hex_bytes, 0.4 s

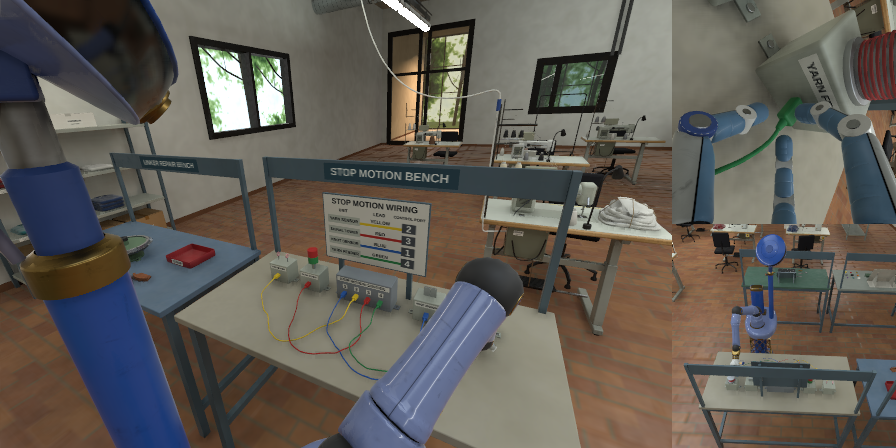R 414 698 753, 37 62 69, 91 -40 -13, 30, tips 0 -25 145, 18 10 147, -20 12 145. Base. Camera 1604, -2 37 93, 100 5 0

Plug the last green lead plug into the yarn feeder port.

81F8145E6800800800CE88008528208008008008377DC820800800800
